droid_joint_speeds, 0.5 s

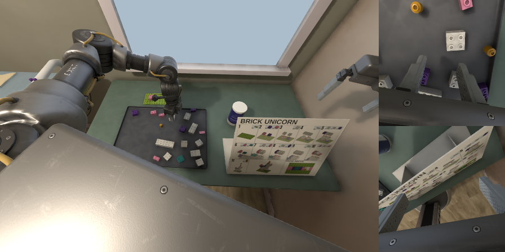R joints 130 30 -127 96 -72 33 150, 543 -287 387, 0 0 -100, 0 -100 0, 110. L joints 83 37 -109 99 -68 -9 64, 494 277 72, 0 1 -100, 100 4 0, 47. Torso joints 763. Head 23 58. Camera 113 27 694, 48 20 -85, 39 -92 0

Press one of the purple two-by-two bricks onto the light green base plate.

[0.00, 0.00, 0.00, 0.00, 0.00, 0.00, 0.00, 0.00, -0.10, -0.20, 0.00, 0.09, -0.01, -0.14, 0.18, 0.57, 0.000, 0.00, 0.00]
